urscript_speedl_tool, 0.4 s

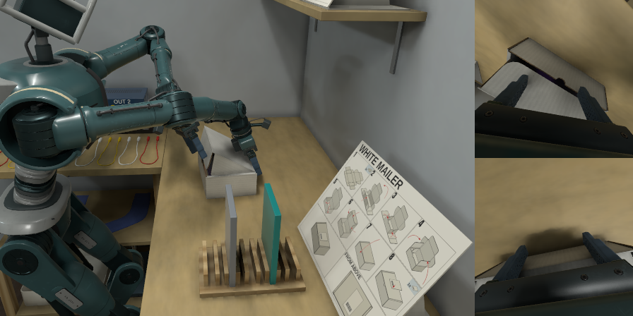R 70 608 1194, 35 94 6, 18 0 -98, 100. L -119 549 1160, 43 90 -5, -40 24 88, 90. Base. Camera 664, 1 44 90, 100 -2 0

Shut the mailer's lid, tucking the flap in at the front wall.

speedl(in_tool([0.000, 0.000, 0.044, 0.00, 0.00, 0.00]), a=5) # right
rq_move(24) # right
speedl(in_tool([-0.008, 0.005, 0.030, -0.22, -0.04, 0.62]), a=5) # left
rq_move(46) # left
set_base([0.000, 0.000, 0.000])
